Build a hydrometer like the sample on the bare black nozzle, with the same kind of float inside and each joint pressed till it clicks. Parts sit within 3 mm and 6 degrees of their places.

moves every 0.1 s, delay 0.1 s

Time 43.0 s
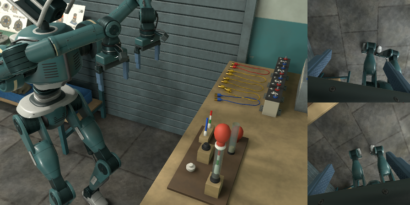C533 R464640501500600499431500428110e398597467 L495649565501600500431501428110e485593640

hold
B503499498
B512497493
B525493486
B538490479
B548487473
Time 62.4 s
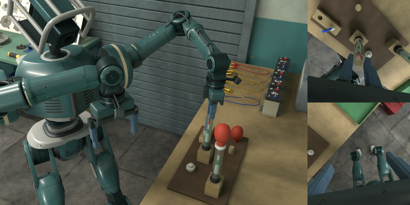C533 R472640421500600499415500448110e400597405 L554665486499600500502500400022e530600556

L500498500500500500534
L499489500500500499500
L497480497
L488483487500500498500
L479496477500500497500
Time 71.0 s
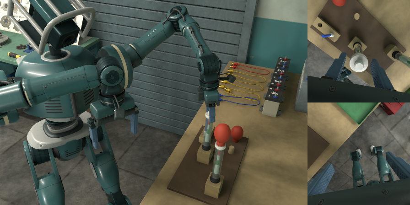C533 R472640421500600499415500448110e400598405 L555666487514599500502500400052e527596557

hold
L500489500
L501478500500500500522
L507469504
L514471510500500501500
L525489518500500502500
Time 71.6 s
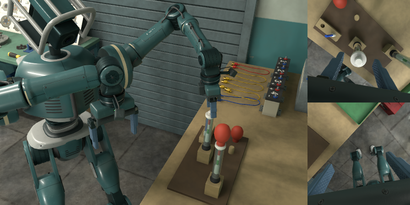C533 R472640421500600499415500448110e400597405 L556656488514599500503499400070e524594558

L533512524500500502500
L535529526500500502500
L534534525500500502500e508520506
L532535523501500502500
L531537523501500502500
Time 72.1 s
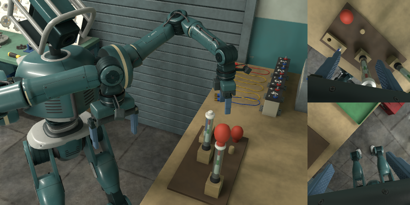C533 R472640421500600499415500448110e400597405 L573665499510600500502500400074e528604562

L529539522
L528539522500500501500
L527539521500500501500
L525538519500500502500
L519532514
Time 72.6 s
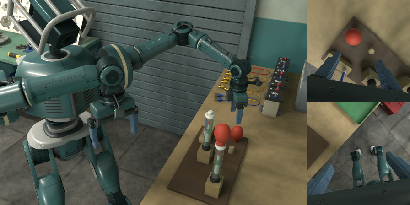C533 R472640421500600499415500448110e400597405 L588685510506600500502500400074e534618562

L511522509e505514497
L505511504
hold
hold
hold
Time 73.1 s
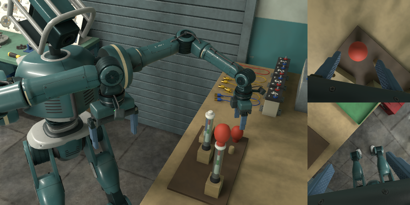C533 R472640421500600499415500448110e400597405 L593693513506600500502500400074e535622561

hold
hold
L500499499
hold
L500500499
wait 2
L501511502
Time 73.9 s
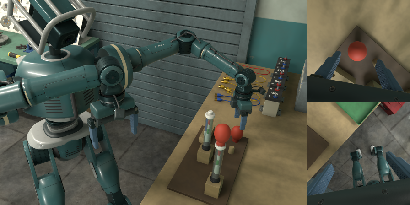C533 R472640421500600499415500448110e400597405 L593693512506600500502500400074e535622561

L501522503
L501530503e503520500
L501532502e504513496
L500531501500499500500e504504493
L500526500
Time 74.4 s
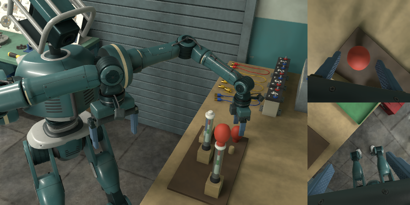C533 R472640421500600499415500448110e400597405 L593704513505600500502500400074e536628561

L501515500
hold
hold
L499500500500500500460
L499500500500500500460
